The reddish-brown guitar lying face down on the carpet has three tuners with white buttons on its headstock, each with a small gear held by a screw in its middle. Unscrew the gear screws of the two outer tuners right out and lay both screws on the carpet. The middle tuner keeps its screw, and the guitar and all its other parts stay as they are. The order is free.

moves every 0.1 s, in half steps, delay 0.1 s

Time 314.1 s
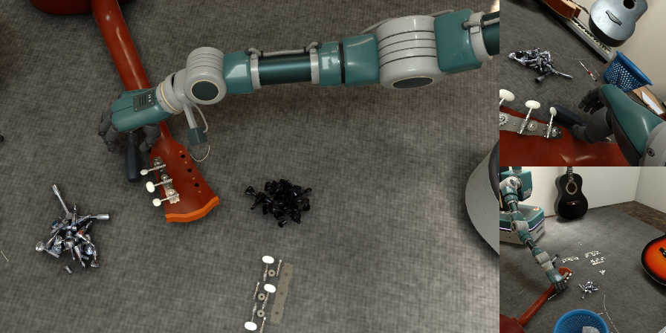C562 R463743385481598493402481490035t515522624i522571626m504572626r488572622l472574609e574678394

R497504499
R496504500
R496506500
R495504498
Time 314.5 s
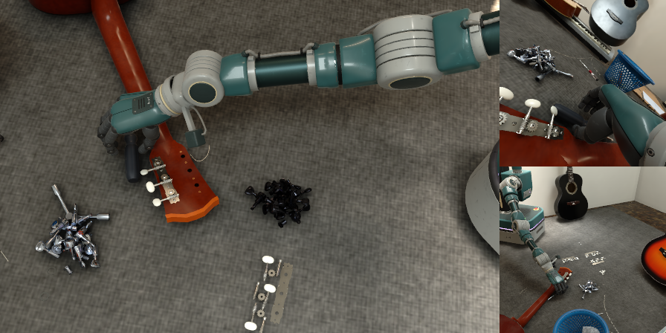C562 R462745385482598493402481490035t515522624i522571626m504572626r488572622l472574609e572675392

R497502499
R500502500
R500502500
hold
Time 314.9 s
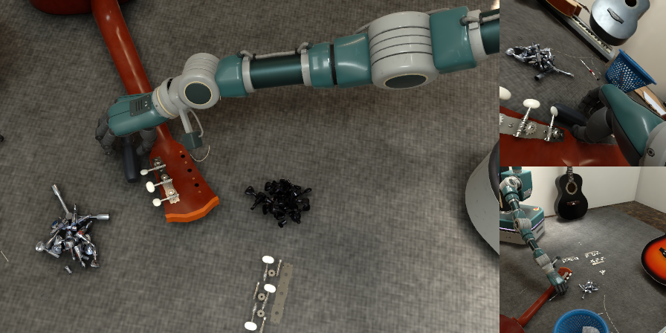C562 R461746385481598493402481490035t515522624i522571626m504572626r488572622l472574609e569672390

hold
hold
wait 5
Rt500505500i499495500m500495500r500496500l500496500
R503498501t500506500r500495500l500495500
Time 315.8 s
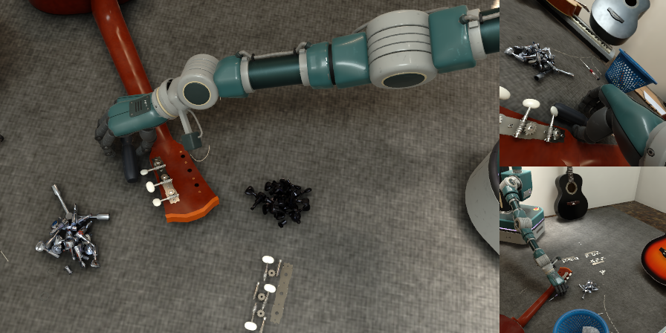C562 R461746385481598493402481490034t515522624i521571626m504571626r488572622l472574609e569672390

Ri500494500m500495500r500495500l500495500
R502498499t500505500i500494500m500494500r500495500l500495500
Rt500505500i500494500m500495500r500495500l500495500
Rt500500499i500494500m500494500r500495500l500495500
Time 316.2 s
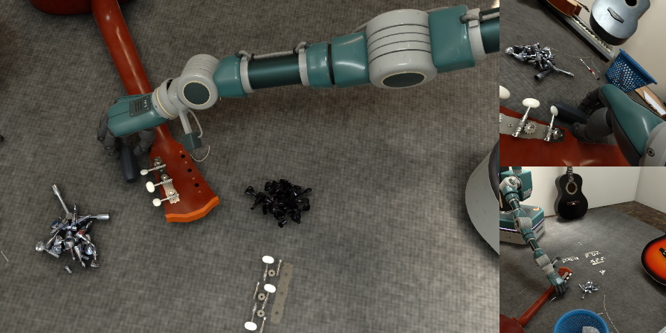C562 R461746385481598493402481490023t515526625i521564626m504564626r488566622l472567609e568671389

Rt500505499i500497499m500499499r500499500l500493500
Rt501513497i500494498m500498499r500499500
Rt501522494i500492497m500497498r500498499
R503494501t501523493i499490496m500496498
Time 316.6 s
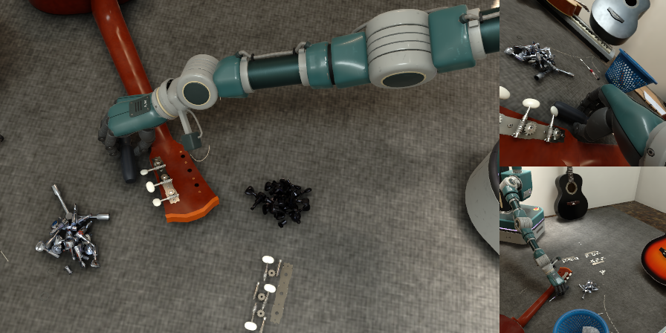C562 R461746385481598493402481490021t516528625i521563626m504563625r487564622l472560609e568671389

R502488499i499488496m500494498l500499500
R500482500i499487496l500499500
R499474498
R500468500
